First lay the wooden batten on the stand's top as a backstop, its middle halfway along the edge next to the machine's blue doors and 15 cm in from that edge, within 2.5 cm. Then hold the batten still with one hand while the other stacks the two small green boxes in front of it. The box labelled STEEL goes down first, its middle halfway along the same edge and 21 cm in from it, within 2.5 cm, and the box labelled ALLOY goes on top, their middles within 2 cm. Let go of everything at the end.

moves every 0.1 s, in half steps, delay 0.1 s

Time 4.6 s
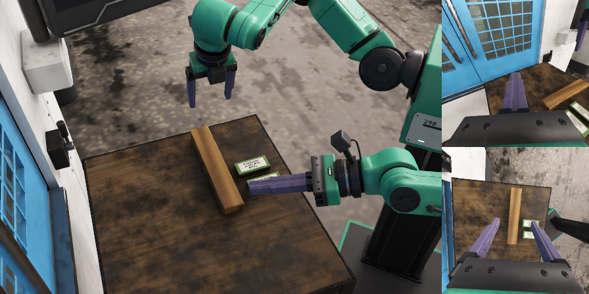C546 R490658439492597525595500531070e545609479 L508654373404525510510500599000e635632347

R502538501e498542499 L503538502e499542502
R502540501e498542499 L503540502e499542502
R504540501e498542499 L503540502e499544502
R504540501e498542499 L504540501e500544500
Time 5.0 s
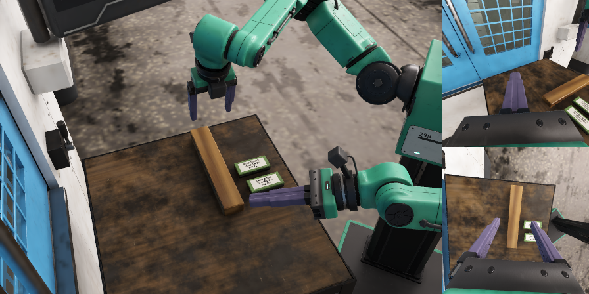C546 R489668439492597525595500531070e545618479 L508663373404525510510500599000e635641348

R503540502e498542499 L504540501e500544500
R502538501e498542499 L503538502e499542502
R503536500e498542499 L503538502e499542502
R503538500e498542499 L503538502e499542502
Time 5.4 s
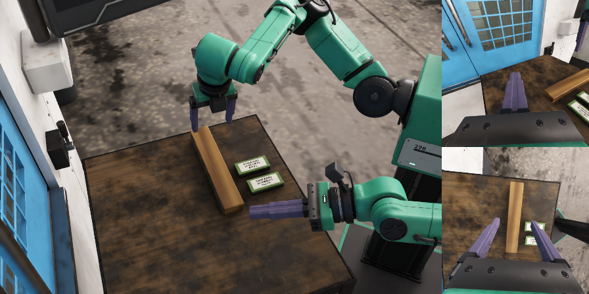C546 R490677439492597525595500531070e545627479 L508672373404525510510500599000e635650348

R503542502e497544500 L504540501e500544500
R503540502e497542500 L504538501e500542500
R503538500e498540499 L503538502e499540502
R503538500e498540499 L503540502e499542502
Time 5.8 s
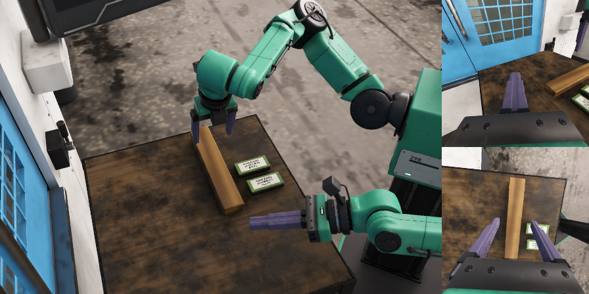C546 R490686439492597525595500531070e545637479 L508681373404525510510500599000e635659347

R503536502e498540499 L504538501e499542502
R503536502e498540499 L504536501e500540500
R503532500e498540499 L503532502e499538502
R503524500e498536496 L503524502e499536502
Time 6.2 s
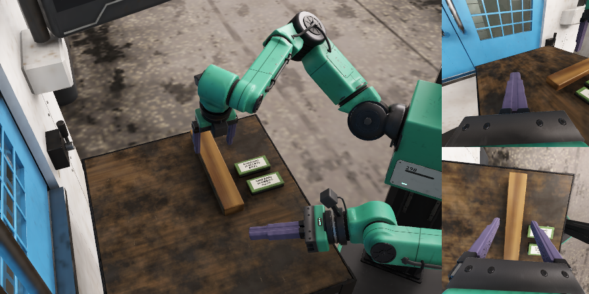C546 R490694439492597525595500531070e545645479 L508690373404525510510500599000e635668347

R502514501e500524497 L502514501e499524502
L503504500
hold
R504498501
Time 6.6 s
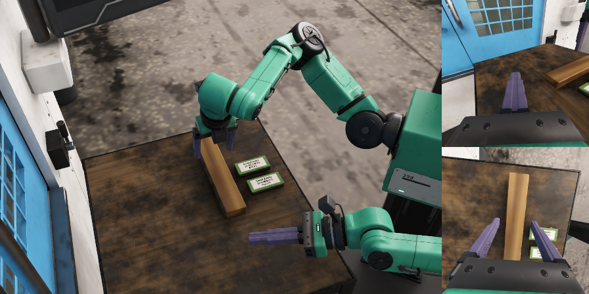C546 R489698439492597525595500531070e545650479 L508693373404525510510500599000e635673348

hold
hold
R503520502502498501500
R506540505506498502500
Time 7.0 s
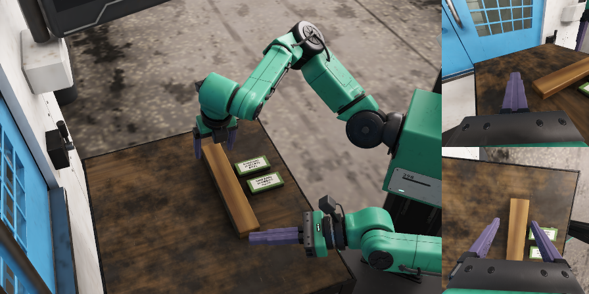C546 R490698439492597525595500531070e545650479 L508693373404525510510500599000e635673348

R508546506509500502500
R505542507508500503500
R505536504506500502500
R505526504506500502500
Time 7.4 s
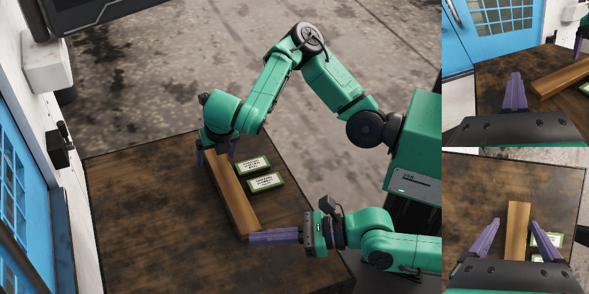C546 R490707440490595530595500532070e544651479 L508694373404525510510500599000e635673348

hold
R504502501
hold
hold
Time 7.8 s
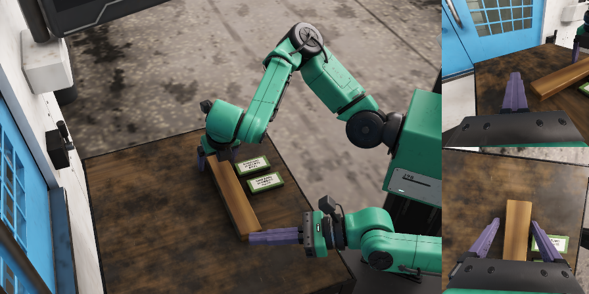C546 R491711440489594532595500532070e544651479 L508694373404525510510500599000e635673348

R502498501500500500460
R502498501500500500460
R502498501499500502460
R503498500499500502490
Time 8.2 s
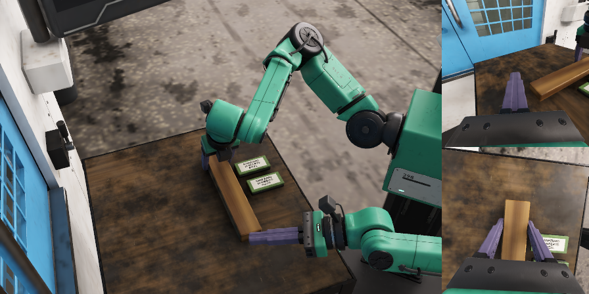C546 R491711440489594532595500532049e544651479 L508694373404525510510500599000e635673348

R503498500500500500490
R502498501500500500490
R502498501
hold
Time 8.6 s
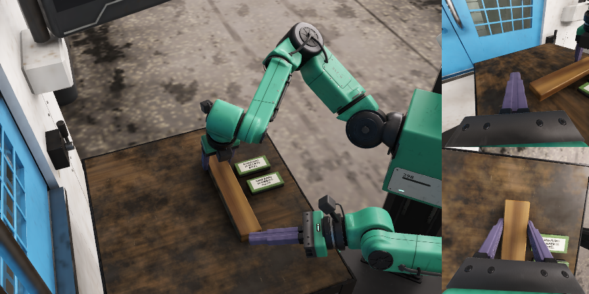C546 R491711440489594532595500532049e544651479 L508694373404525510510500599000e635673348

hold
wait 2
R500474500
R494452495500498500500
R467454477498488499500e481490470
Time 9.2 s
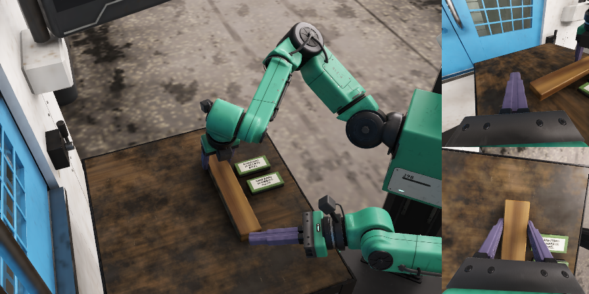C546 R490709440489594533595500532049e544651479 L508694373404525510510500599000e635673348

R435466457497478500500e464490446
R415482443497472500500e449508435
R407494440497470500500e447520431 L502500501502500501500
R406498442498470503500e455516421
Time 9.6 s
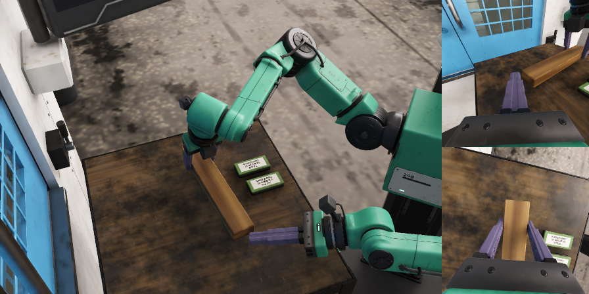C546 R478702432486594530589499545049e537650469 L508694373404525510510500599000e635673348

R408496443498472503500e465510412
R415496446498472503500e473508405
R423498450498474506500
R433500455498478506500
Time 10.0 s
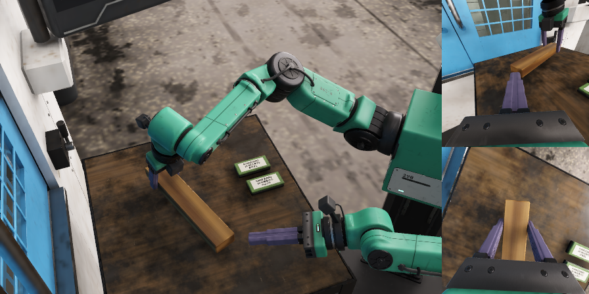C546 R458702420481594527578498562049e529653449 L508693373403524510510500599000e635672348

R446506465499482504500
R467518477499488502500 L505498504
R487524490499494502500
R500514497
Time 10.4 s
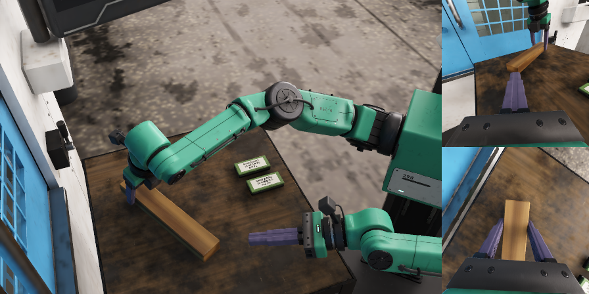C546 R446705412477594524570499571049e526658432 L508694373403524510510500599000e635672348

R504502501499498502500
hold
hold
R506496502498500499500
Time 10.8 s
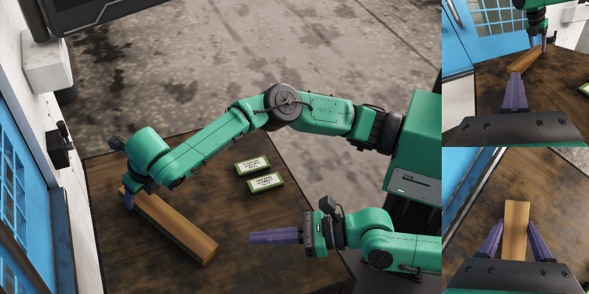C546 R445707411475594524569500573049e526659433 L508693373403524510510500599000e635672348

hold
R506500502
R506510502
R506516502
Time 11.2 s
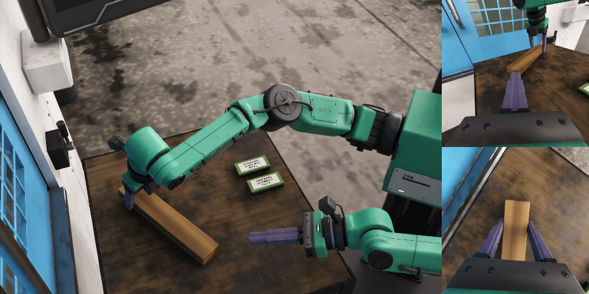C546 R445708411475594523569500573049e526659433 L508694373403524510510500599000e635673348

R506516502
R506510502498500499500
hold
hold
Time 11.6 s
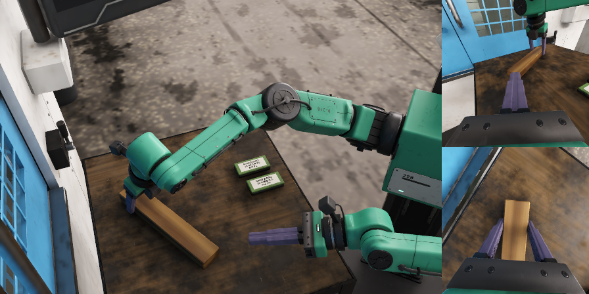C546 R445711411475594523569500573049e526659435 L508694373403524510510500599000e635672348

hold
R504500501500500500511
hold
hold
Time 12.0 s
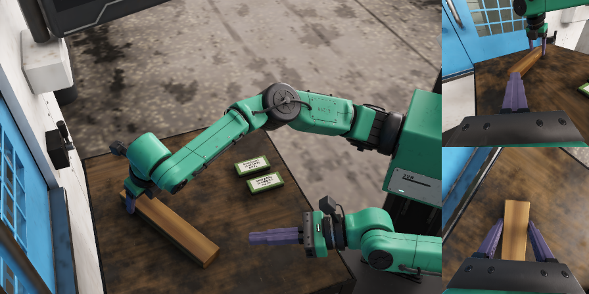C546 R446711411475594524569500573060e526659435 L508694373403524510510500599000e635673348

hold
R503492502 L503498502
R503464502 L495500503
R508436503500498500500 L485504503
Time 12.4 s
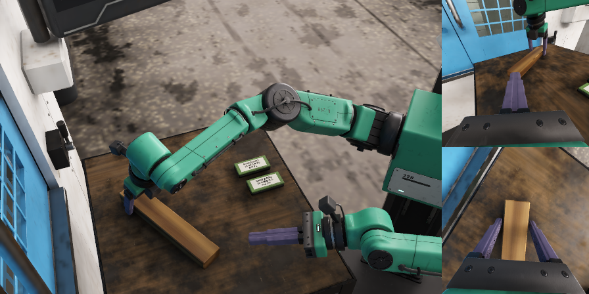C546 R445710412475594524569500573060e526659435 L508694373403524510510500599000e635673348

R533434510499486494500 L476506504
R558448523500474487500 L472506506
R583472537501466483500e506490612 L470506509
R598490541499462482500 L471506508
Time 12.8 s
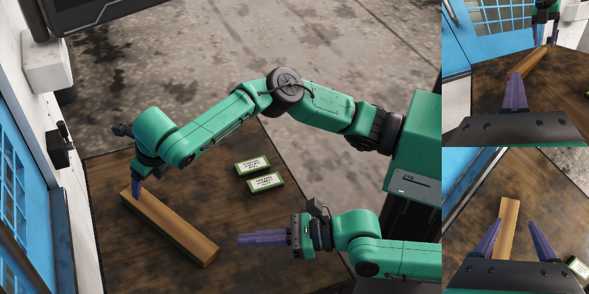C546 R453698415478595520558496581060e528654441 L501695374404524510511500599000e630677350

R598500537499462482500 L473506505
R591502530498464483500e504552582 L478504503
R583502527500464484500e511538564 L479504501
R587500528500462484500e532500560 L480504502
